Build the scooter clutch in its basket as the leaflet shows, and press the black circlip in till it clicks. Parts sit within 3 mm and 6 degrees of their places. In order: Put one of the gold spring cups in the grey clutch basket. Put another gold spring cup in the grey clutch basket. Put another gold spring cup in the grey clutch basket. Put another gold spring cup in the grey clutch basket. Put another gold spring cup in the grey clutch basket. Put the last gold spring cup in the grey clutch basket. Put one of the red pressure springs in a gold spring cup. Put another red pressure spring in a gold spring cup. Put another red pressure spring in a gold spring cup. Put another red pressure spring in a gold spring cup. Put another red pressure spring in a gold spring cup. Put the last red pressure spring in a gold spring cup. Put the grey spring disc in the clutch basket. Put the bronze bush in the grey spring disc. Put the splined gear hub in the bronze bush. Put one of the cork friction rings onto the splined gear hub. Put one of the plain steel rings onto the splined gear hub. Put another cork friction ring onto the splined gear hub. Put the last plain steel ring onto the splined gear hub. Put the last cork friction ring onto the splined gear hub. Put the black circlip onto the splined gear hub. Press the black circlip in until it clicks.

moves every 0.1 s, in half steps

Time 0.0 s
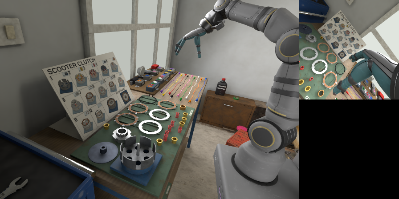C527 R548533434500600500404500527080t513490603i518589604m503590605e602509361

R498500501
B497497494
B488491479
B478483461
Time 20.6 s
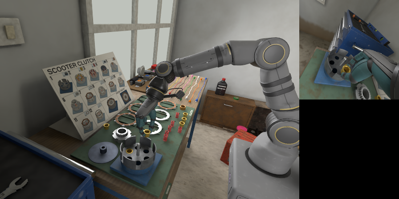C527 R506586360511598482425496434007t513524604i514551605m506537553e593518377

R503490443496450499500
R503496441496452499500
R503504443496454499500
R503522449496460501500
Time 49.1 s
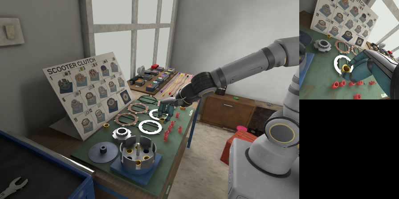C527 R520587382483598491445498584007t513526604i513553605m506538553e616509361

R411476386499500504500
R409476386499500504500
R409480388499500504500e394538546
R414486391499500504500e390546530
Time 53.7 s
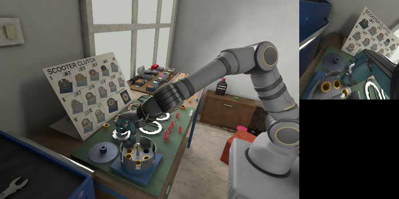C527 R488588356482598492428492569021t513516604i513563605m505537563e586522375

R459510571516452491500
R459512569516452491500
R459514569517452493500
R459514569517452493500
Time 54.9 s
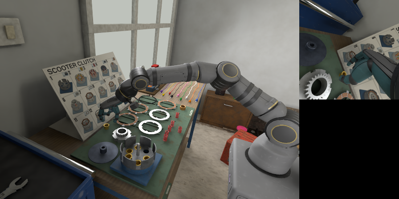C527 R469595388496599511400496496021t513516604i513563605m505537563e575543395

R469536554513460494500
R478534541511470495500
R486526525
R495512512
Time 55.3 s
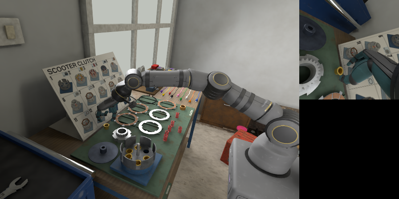C527 R465600396497599517403500478021t513516604i513563605m505537563e570553395

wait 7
R502498499
hold
hold
hold
R498510501
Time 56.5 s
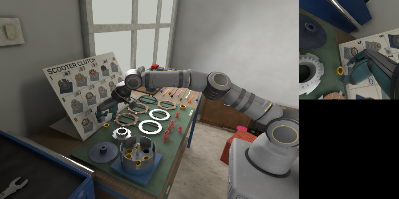C527 R465600396496598517403500477021t513516604i513563605m505537563e570554395

R498522499
R498530499
R499532498t500503500i500497500
R500526500t500505500i500495500
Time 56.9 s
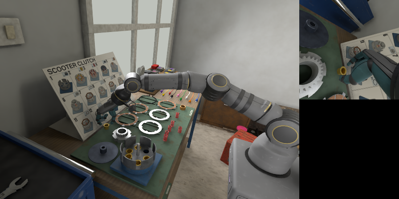C527 R464604395496598517403500477020t513516605i513562605m505537563e569555395

R501520502t500505500
R501512502t500505500i500495500
Rt500504500i500495500
Rt500504500i500495500
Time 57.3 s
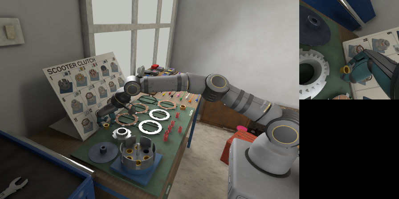C527 R464607395497598517403501477012t513522605i513557605m505537563e569556395

Rt500504500i500495500
Rt500504500i500495500
Rt500503499i500496499
Rt500507498i501493498m500500498
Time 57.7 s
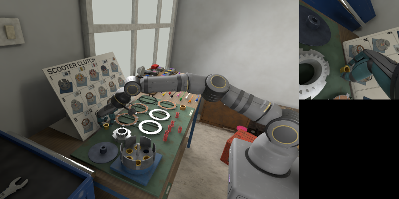C527 R464607395496598517403500477009t513524605i513554606m505537563e569556395

R502496499t501510496i502490496m500500497
R504480499t501510497
R507462496500502500500t501511497i502489497m500500497e507484502
R517446485500514500500i501490497m500500497e517462502
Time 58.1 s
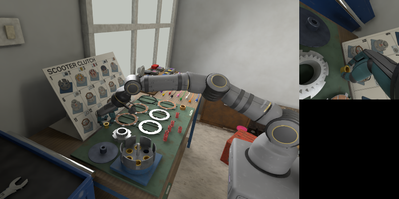C527 R464605395496598517403500477007t513525604i514552605m505537560e569555395

R529442471502528499500e526438497
R542446457502540501500m500500497
R553454450502546501500
R558466447502550501500
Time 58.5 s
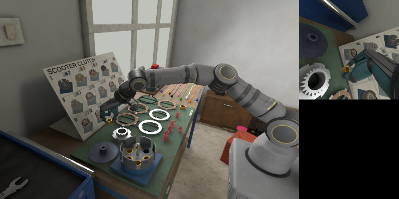C527 R470596390499598519400500494006t513525604i513552605m505537556e574544394

R561472444502552501500m500500498
R563478443502554501500
R563480443502554501500
R563480443502554501500m500501498
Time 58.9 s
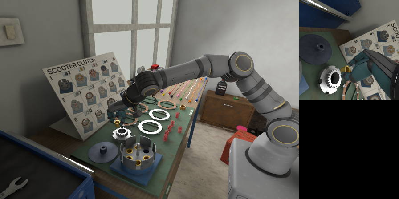C527 R480592381504598520403499522006t513525604i513552605m505537554e579532387

R563480441502552499500e516462452
R563480441502552499500e512470453
R563480441502552499500e509478456
R563482441504552501500e504482455
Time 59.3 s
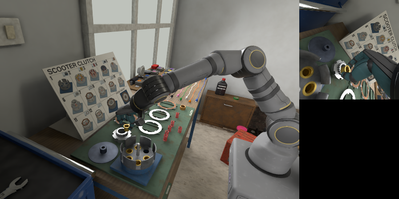C527 R490590371509598519413499548007t513525604i513552605m505538553e582526379

R565484441504552501500
R565490441504552501500
R563496441502552501500
R558510447502548499500
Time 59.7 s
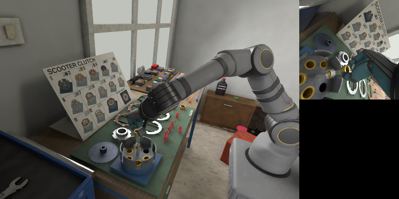C527 R500588362513598518430497571007t513525604i513552605m505538553e582524372

R551524453502542499500
R537540467502530499500
R522550482
R511542493
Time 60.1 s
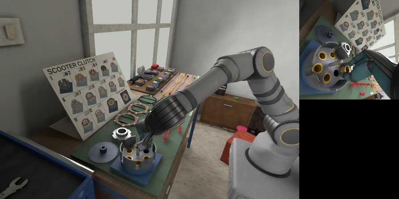C527 R506593355516597516444496583007t513525604i513552605m505538553e579525368

hold
hold
hold
hold
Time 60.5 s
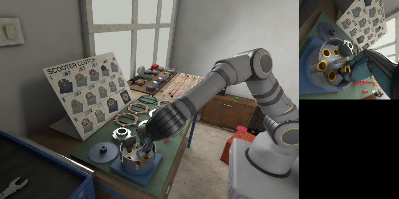C527 R507596355516597516445496583007t513525604i513552605m505538553e579526368

hold
R501502502
R501506502
R501510502
R501510502
R501508502
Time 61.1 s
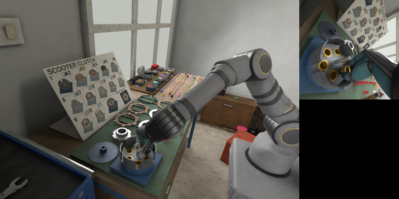C527 R507597355516597516445496583007t513525604i513552605m505538553e578526368

R501506502
R501504502
hold
hold
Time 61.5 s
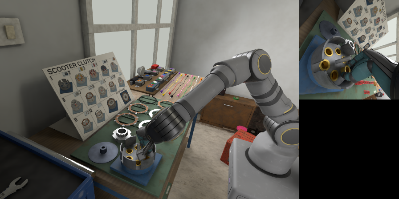C527 R507598355516597516445496583007t513525604i513552605m505538553e578527368

hold
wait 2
Rt500505499i501495499
Rt500499500i500499500
Ri500501500
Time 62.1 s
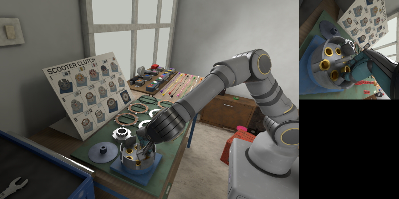C527 R507598355516597516445496583009t513524604i513553605m505538553e578527368

Rt500499500i500502500
Rt500499500i500502500
Rt500498500i500503500
Rt500495500i500505500m500499503
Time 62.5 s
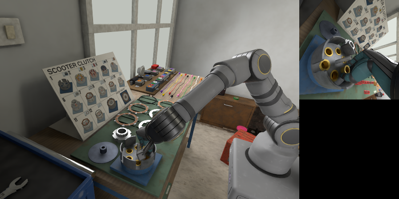C527 R507598355516597516445496583011t513523604i513555605m505538553e578527368

Rm500500505
Rm500500505
Rm500500505
R501486502m500499504
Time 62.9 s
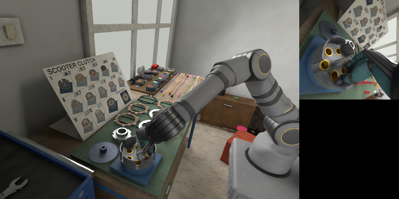C527 R507598355516597516445496583017t513519604i513560605m505537559e578527368

R501464502m500500502
R504448505t500501500i500499500m500499503e516486506
R509444512m500500502
R520458526
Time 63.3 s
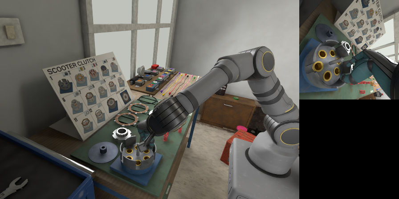C527 R508591356516597516445496583016t513519604i513559606m505536562e580525369

R533474543498500501500
R546496562496500501500
R559516579494500502500
R568530589492500502500
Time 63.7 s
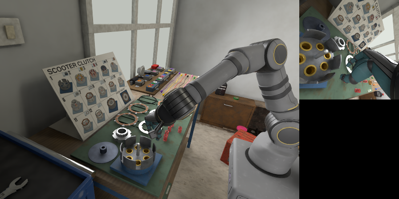C527 R514591365515598514445497583016t513520604i513559606m505537562e588519371

R572540594492500502500
R568540589492500502500
R559536577
R542526555
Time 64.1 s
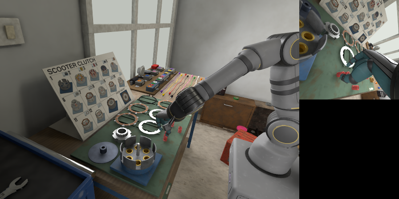C527 R524597378514598510444499583016t513520604i513559606m505537562e600513372

R525516532
hold
R504502507
hold
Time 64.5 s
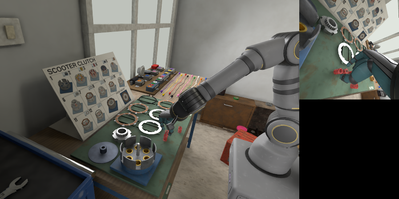C527 R527598381514598510445499583016t513520604i513559606m505537562e603512371

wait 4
R498500501
hold
hold
hold
R501512504
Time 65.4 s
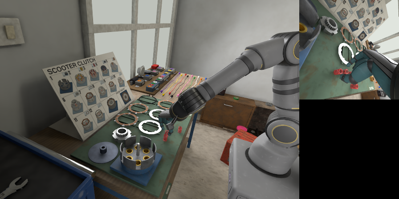C527 R526598381514598510445499583016t513520604i513559606m505537562e603512371

R501524504
R501532504498500499500
R501532502t500502500i500497500
R501526502t500504500i500495500
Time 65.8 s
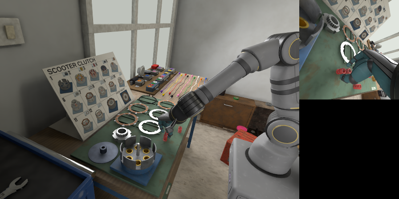C527 R526602381515598510444500583015t513520604i513559606m505537562e601513373

R501520502i500494500
Rt500504500i500494500
Rt500504500i500494500
Ri501494500
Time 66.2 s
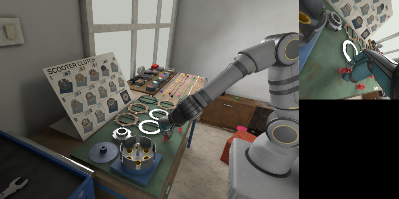C527 R526605381515598509445501583007t513524604i513552606m505537562e599514373

Rt500503500i501494500
Rt500501500i501496499
Rt500506498i500493497m500500498
Ri501493497m500500497
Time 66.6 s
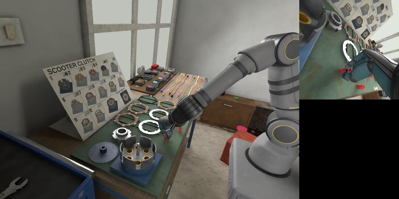C527 R526605381515598509445501583006t513524605i514549606m505537562e599514373

R500498500t501509498i501492498
R500482500m500500497
R497464497m500500497
R488446487i501492497e517494493
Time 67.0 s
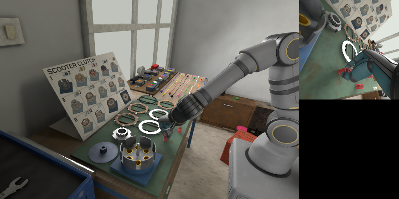C527 R526603381515598509445501583005t513526604i513549606m505537558e600513373

R478434473501500502500
R462432452m500500497
R449434435502500501500
R437440420
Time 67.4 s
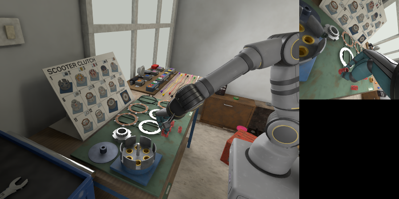C527 R523594376514599510445500583005t513525605i513549606m506537556e600514372

R432446411
R433462413
R441478421
R453502440501502502500
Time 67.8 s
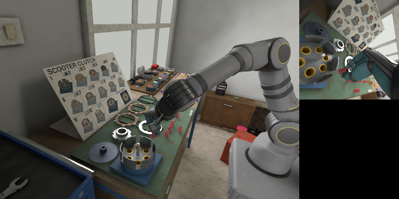C527 R511586361514598510445499583005t513525605i513549606m506537555e589519371

R466520458
R480540474
R490548486e471522502
R496540495
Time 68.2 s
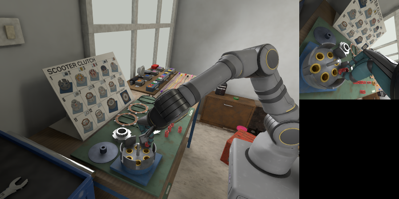C527 R507590356514598511445498584005t513525605i513549606m506537555e582523369

hold
hold
hold
hold
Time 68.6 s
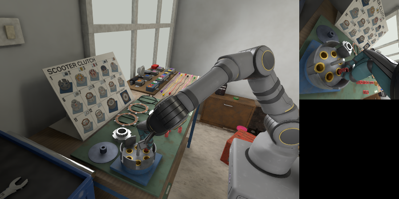C527 R507594355513599511445498584005t513525605i513549606m506537555e581524370

hold
R499502504498500499500
R500506506496500499500
R500508506
R501510504
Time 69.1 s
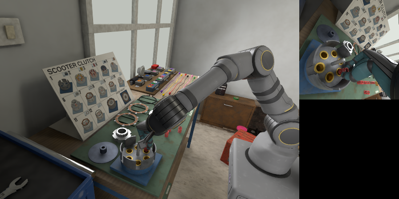C527 R507594356514599509445500584005t513525605i513549606m506537555e581525370

R501510502498500501500
R501510502
hold
hold
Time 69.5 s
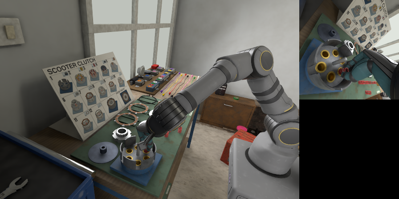C527 R507596356514599509445500584005t513525605i513549606m506537555e581525371

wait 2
R501504502
R501508502t501506499i501495499
R501510502t500502500i500498500
Rt500499500i500501500
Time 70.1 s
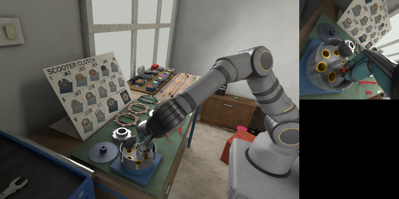C527 R507597356514599508445500584005t513525605i513550606m506537555e580525371

R501504502t500498500
Ri500502499
Rt500498500i500502500
R501496502t500496500i499506500m500500501
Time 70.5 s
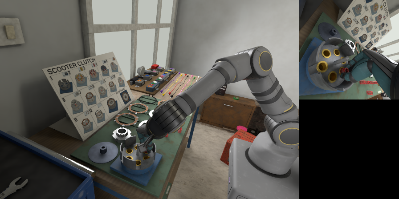C527 R507598356514599508445500584008t513523605i513551605m506537555e580525371

R501476502t500497500m500500504
R501456504t500500499i500503500
R511448516499500502500t500499500i500504500
R521452530495500505500m500500502
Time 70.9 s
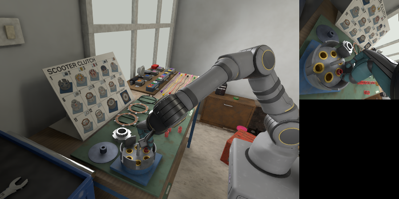C527 R507593356513599508445500584013t513521604i513556606m506537558e582524371

R537470552493500512500m500500502
R551488573488500518500
R565510592485500523500m500500502
R575528606484500525500
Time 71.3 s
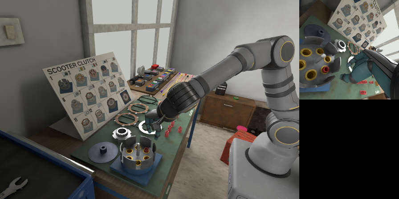C527 R513590366505600503445500583015t513520605i513559606m506537560e596515372

R580538611482500526500m500500502
R580542609482500526500
R570538595484500523500
R557530578487500520500
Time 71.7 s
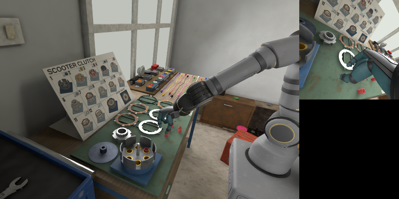C527 R523595380493600495445500583015t513520605i513559606m506537562e613509364

R537518550
hold
hold
hold
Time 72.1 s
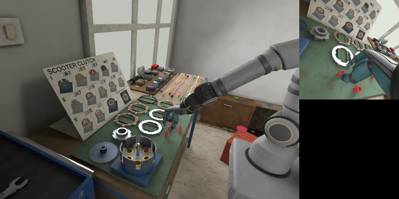C527 R529598388486599490445500583015t513520605i513559606m506537562e617509361

R499500502
hold
hold
R499512502
R501524502
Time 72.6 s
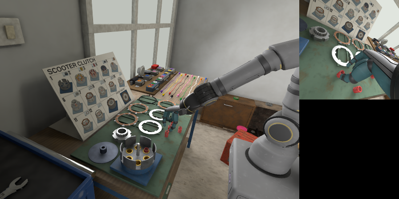C527 R529599388486599490445500583015t513520605i513559606m506537562e616509361

R501532502
R500532500t500504500i500495500
R500528500t500507500i500493500
R500520500
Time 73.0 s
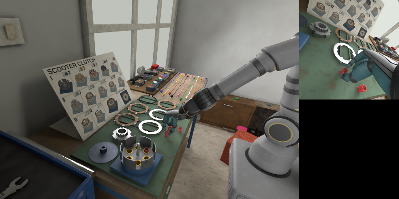C527 R529603388486599490445500583011t513522605i513556606m506537562e614509365

Rt500506500i501493500
R499506502t500506500i501493500
Rt500502499i501497499
Rt500505498i501494498
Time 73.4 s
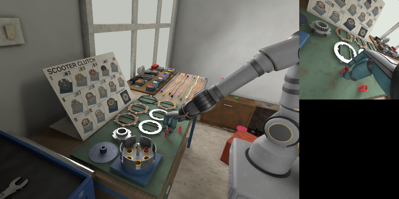C527 R529605388486599490445500583005t513526605i513551607m506537562e613510366

Rt500508497i501492497m500500497
hold
R500500500t501508498
R500496500m500500497
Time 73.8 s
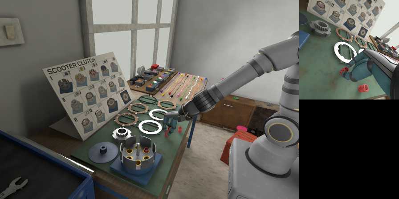C527 R529605388486599490445500583004t513527604i513551606m506537559e613510366

R501480502
R498458501
R492440492m500500497
R482430478
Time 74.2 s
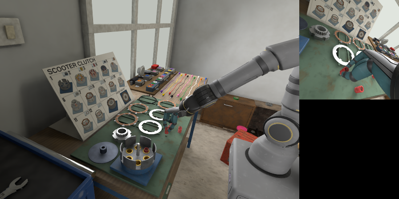C527 R528599388486599491445500583004t513527604i513551606m506537556e615509363

R464432458
R446438440500500500500
R430446420
R418452406
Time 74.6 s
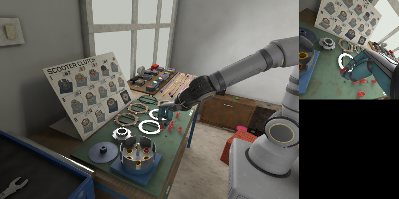C527 R520589378486599491445500583004t513527604i513551606m506537555e615509362

R409456396501500502500e419520568
R406462393
R404466393
R407472397
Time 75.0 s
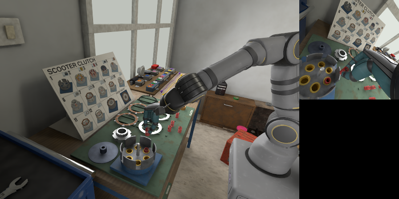C527 R506583361486599491445500583004t513527604i513551606m506537555e601513372

R418486406501500502500
R430502420
R449524441
R465542462
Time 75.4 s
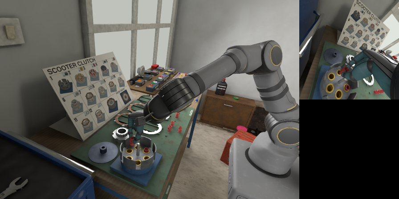C527 R496583349485599491445499583004t513527605i513551606m506537555e586521372

R482558478501500502500
R492564492
R499550496
hold
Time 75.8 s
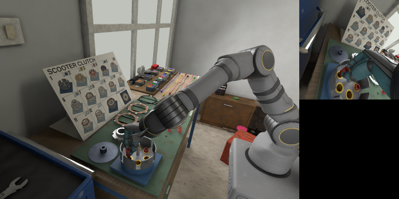C527 R493593347485598492445498583004t513527605i513551606m506537555e581524370

hold
hold
R501500502
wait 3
R501500502501500502500
